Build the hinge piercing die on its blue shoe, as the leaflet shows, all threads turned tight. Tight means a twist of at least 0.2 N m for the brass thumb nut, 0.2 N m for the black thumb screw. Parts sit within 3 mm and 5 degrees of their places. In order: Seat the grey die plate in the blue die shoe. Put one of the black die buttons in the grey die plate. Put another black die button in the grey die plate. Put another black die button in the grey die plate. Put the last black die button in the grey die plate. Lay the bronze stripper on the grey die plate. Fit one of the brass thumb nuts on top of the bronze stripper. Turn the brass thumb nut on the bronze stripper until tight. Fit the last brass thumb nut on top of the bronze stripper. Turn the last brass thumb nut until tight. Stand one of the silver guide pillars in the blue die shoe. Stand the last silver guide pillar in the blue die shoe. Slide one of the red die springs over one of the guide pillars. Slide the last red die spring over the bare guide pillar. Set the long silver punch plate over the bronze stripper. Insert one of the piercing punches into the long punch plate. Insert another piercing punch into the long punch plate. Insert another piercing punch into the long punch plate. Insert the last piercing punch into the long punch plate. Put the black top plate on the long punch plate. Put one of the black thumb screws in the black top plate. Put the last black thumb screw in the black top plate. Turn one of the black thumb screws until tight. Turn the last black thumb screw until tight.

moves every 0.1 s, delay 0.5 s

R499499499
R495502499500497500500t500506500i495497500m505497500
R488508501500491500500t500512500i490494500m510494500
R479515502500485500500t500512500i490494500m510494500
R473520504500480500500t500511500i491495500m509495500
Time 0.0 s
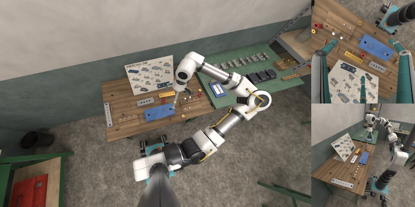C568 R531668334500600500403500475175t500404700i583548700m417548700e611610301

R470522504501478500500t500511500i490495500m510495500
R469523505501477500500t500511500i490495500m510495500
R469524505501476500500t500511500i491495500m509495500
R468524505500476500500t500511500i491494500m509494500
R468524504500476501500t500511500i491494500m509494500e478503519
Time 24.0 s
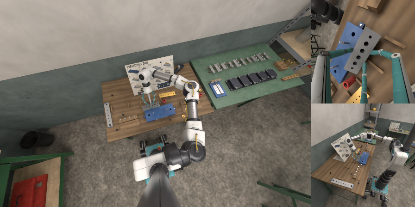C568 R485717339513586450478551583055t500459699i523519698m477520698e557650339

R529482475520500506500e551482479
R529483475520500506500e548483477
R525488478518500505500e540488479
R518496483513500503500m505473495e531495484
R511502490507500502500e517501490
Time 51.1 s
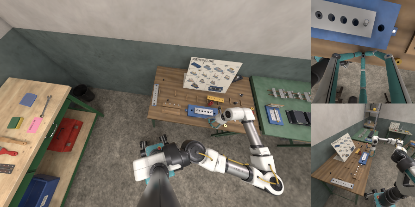C568 R617726297500600500587500450011t500489700i511506700m489506700e631656209

hold
Rm508495497
hold
Ri491495497
hold
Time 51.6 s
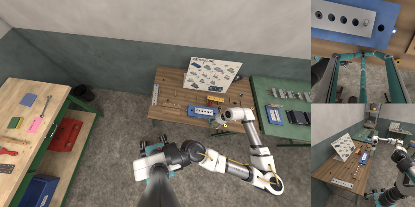C568 R617726297500600500587500450009t500489699i510506699m491506700e631656209

R499493500m509495496
R499483500e501500501
R498469505500499500500e503499509
R496455514500498500500
R494450527500495500500e512480535
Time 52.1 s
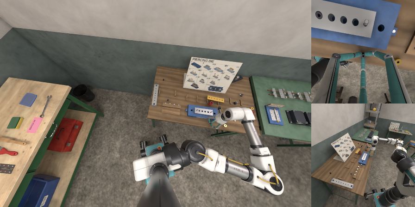C568 R617726297500600500587500450009t500489699i510506700m491505700e631656209

R491452541500491500500
R489468549500488500500
R488491552500488500500
R490512543500490500500
R494523527
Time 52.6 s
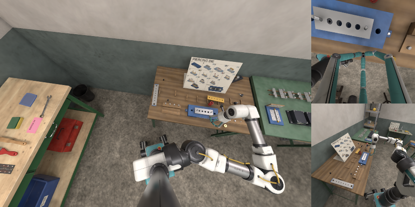C568 R617713301500600500588500452009t500489699i510506700m491505699e634653214

R497522511
R499514502
hold
hold
hold
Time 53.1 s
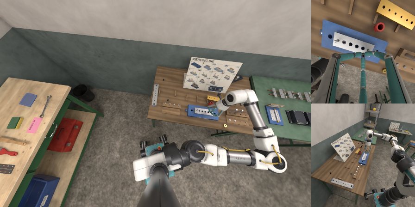C568 R613710319500600499594500465009t500489699i510506700m491505699e638648234

hold
R497499501494500498500
R496500503487500497500
R496502506481500496500
R497503507479500496500i490494496m508494497
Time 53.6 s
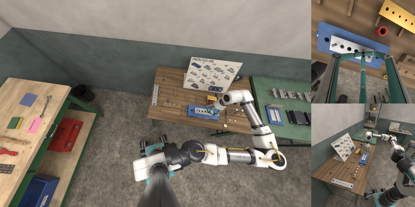C568 R613714321500600500594500466009t500489699i510506700m491505699e638648235

R498503504483500497500
R498502502489500498500
R499501500
R499501499
R499500500500500499500
R500500500
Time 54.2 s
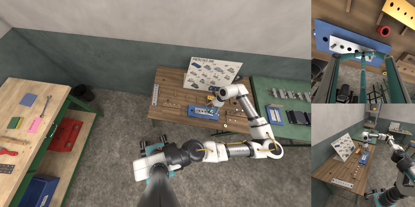C568 R612715321504597477594488467009t500489699i510506699m490505699e638646253

R500499500502500500500
R500499498505500501500e501503490
R500499496510500502500
R500499493516500503500
R501499491519500503500
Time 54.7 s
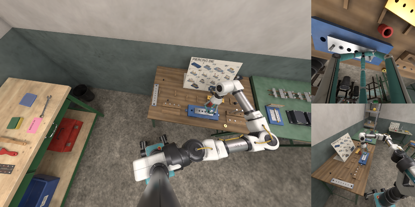C568 R612716321505596473594486468009t500489699i510506699m490505699e638647256

R500499491520500504500
R500500493514500503500i492494496m510495496
hold
R499499499
hold
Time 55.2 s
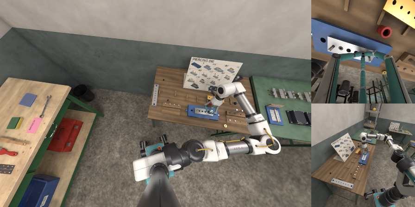C568 R613717321503599485594492466009t500489699i509506699m490505700e639647245

hold
hold
Rt500503499i495497498m504497498
Rt500501500i499500500m500500501
Rt500499500i501500500m499501500
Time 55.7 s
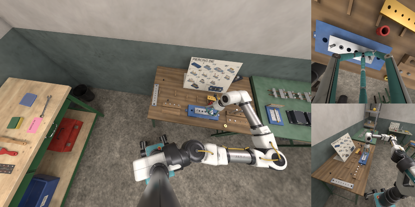C568 R613717321500600500594500466009t500489699i510505699m491505699e638647235

Rt500498500i502501500m499501500
Rt500498500i502501500m498501500
Rt500498500i502501500m498501500
Rm498501500
Rm498501500
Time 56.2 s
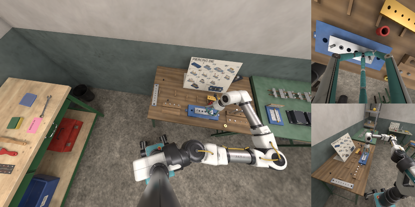C568 R613717321500600500594500466011t500488699i511506699m490506700e638647235

Rt500499500
hold
hold
R497489501t500497500i502502500m498501500
R493481505
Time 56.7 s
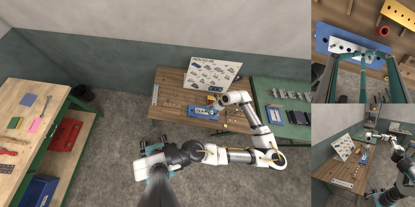C568 R613717321500600500594500466018t500485699i514507699m487508700e638647235

R479480517m498501500e501501528
R466487530500501500500e501504545
R455496541500502500500
R451501546500503500500
R449503547500503500500
R448503547501503500500
R448504547501503500500
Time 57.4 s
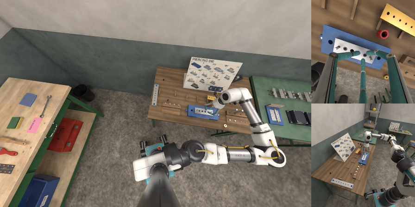C568 R607712326500600500594500465023t500482699i516509699m484509700e639648243

R448503547
R449503547501502500500
R449504546501502500500
R449504546501503500500e468502558
R449504546501503500500e463501558
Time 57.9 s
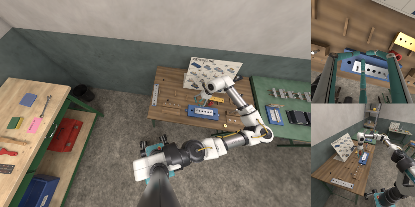C568 R585714348500600500592500461023t500482699i516509699m484509700e635648271

R449503547501503500500
R449504547
R449503547501503500500
R449503546
R449503546501503500500
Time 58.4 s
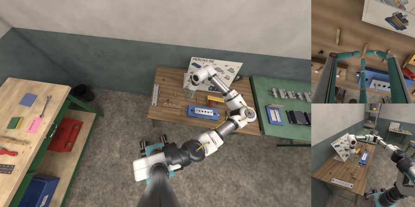C568 R566716366500600500591500458023t500482699i516509699m484509700e623649298

R449504546
R449504547501503500500
R449504547
R450503546501503500500
R451503544
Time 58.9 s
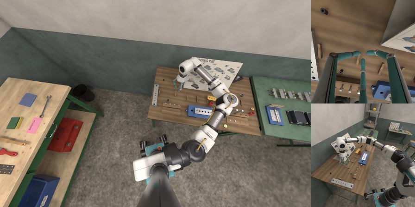C568 R544718388500600499589499454023t500482699i516509699m484509700e604650319

R459502537502502500500
R468501528
R482500516502501500500
hold
hold
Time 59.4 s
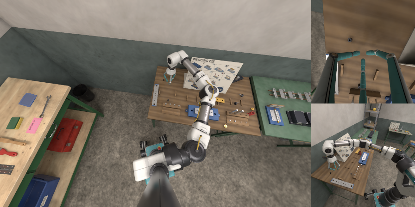C568 R526720406500600498587499451023t500482699i516509699m484509700e577651334

hold
hold
R499504498
R499510498
R499514498
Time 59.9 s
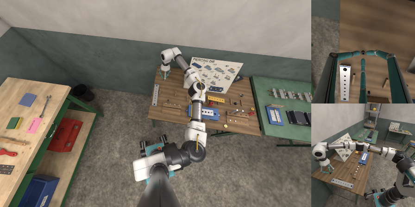C568 R518720414500600500587500450023t500482699i516509699m484509700e566650337

R499514499
R499509498
hold
hold
Rt500502500i498499500m503498500
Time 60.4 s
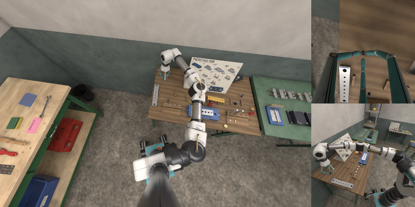C568 R518723414500600500587500450023t500482699i516509699m484509700e566652337

Rt500505500i496497500m505497500
Rm505497500
Rt500505500i496498500m505497500
Rt500505500i496498500m505497500
Rt500505500i495498500m505497500
Rt500502499i496498498m505497498
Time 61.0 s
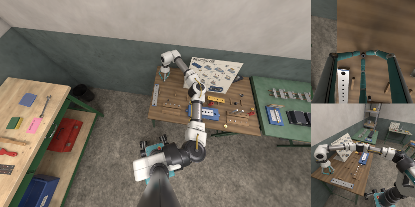C568 R518726414500600500587500450021t500483699i515509699m486508700e566653337

Rt500506497i491495496m510495495
R499499499
hold
hold
hold
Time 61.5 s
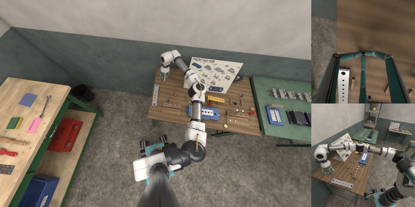C568 R518726414500600500587500450011t500489700i511506700m490505701e566653337

R502488496
R506478492
R518473479
R531477464e551491484
R543483453
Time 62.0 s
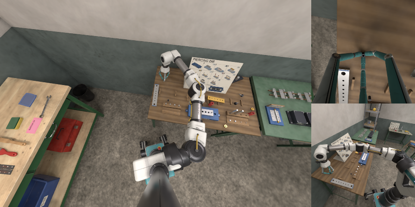C568 R518726414500600500587500450009t500489699i511506699m491505699e566653337

R548488447m508494496
R549491445
R549493444
R549492444
R549492444
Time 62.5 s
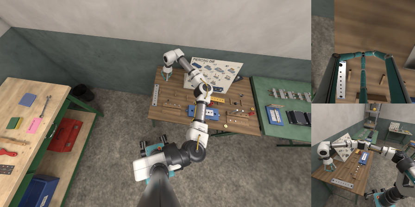C568 R528718403500600501587500450009t500489699i511506699m491505699e581650333

R548492445
R548492445
R548492445
R548492445
R548492446
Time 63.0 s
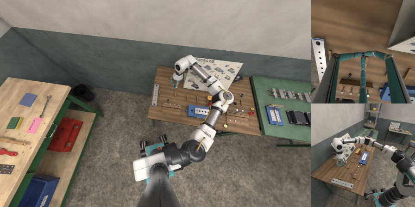C568 R548715380500600501587501450009t500489699i511506699m491505699e607650316

R548492446
R548492446
R549492445
R549492445e525499429
R548492446i491495496m508495497
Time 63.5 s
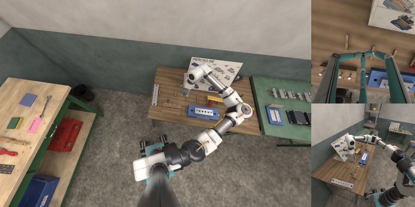C568 R568712357500600501587501450009t500489699i511506699m491505699e626649293

R547493446
R545498449
R534507461
R521516475
R509516488
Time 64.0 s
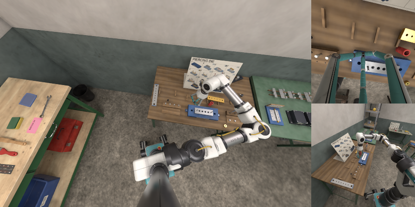C568 R587710337500600501587501450009t500489699i510506699m491505699e637648264

hold
hold
R499499499
hold
hold
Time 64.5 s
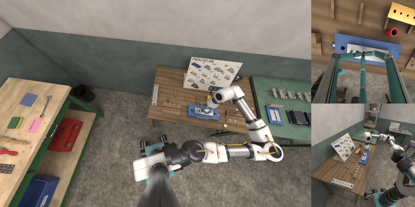C568 R600714323500600500587500450009t500489699i510505699m491505699e639648243

hold
R499500501493500500500
R498501503486500500500
R498502506481500500500
R498503507480500499500
R499503505484500499500
R498502503489500499500
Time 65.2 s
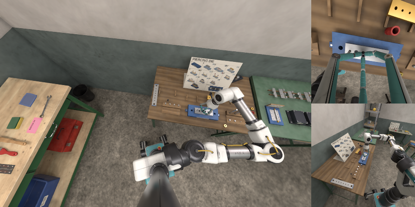C568 R600714323500600500587500450009t500489699i510505699m491505699e639647243

R499502501
hold
R500500499
R500499500
R500499500502500500500
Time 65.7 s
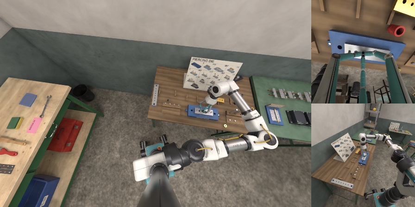C568 R600716323500597474587487452009t500489699i510505699m491505699e637647261

R500499499505500500500
R500499496511500500500
R499499493516500500500e505500462
R499499491519500501500e505501451
R499500491520500501500e503505449
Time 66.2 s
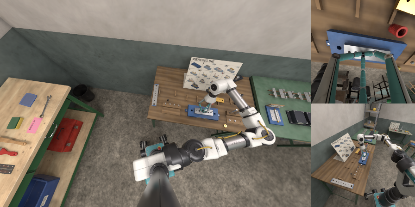C568 R600716324500596473587486452009t500489699i510505699m491505699e637647262

R499500493514500501500e501503463
hold
hold
Rt500505498i494496498m508496498
Ri495497498m506497498
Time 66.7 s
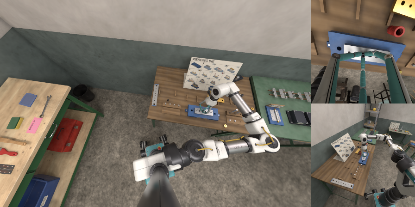C568 R600716323500600490587495451009t500489699i510506699m490505699e639647247

Rt500504499
Rt500502500i497498499m503498499
Rt500500501i499500500m500499500
Rt500499500i500501500m499500500
R499498499t500499500i501501500m498501500
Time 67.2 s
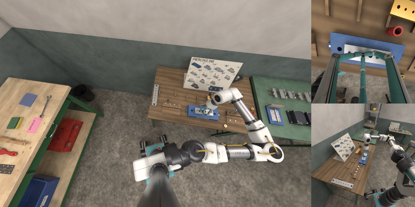C568 R600717323500600500587500450010t500489699i510506699m491505700e639648242

Rt500498499i502501499m498501499
Rm498501500
Ri501500500m497502500
Rt500499500
Ri501500501m499501500
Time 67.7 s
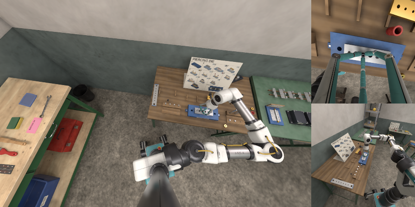C568 R600717322500600500587500450013t500487699i511507699m489506700e639648242

Rt500499501
hold
Ri500501500
hold
hold
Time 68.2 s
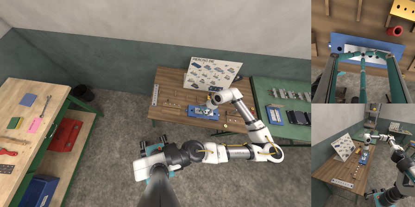C568 R600717323500600500587500450019t500484700i514508699m486508700e639648242

R499489499
R497479500t500498500i502501500m498501500
R488468503501497500500t500497500
R477465508501494500500i502501500
R463473514500488500500m499501500
R452486519500484500500
R445498522500481499500
R441504524500480500500
R439506524500480500500
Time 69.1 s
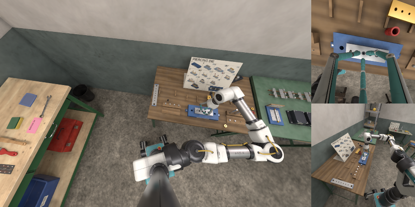C568 R598710323500600500588500452023t500482700i515509699m484509700e639647246

R439507524500480500500
R439507524500480500500
R439508524500480500500e474502560
R438508524500480501500
R439507524501480501500
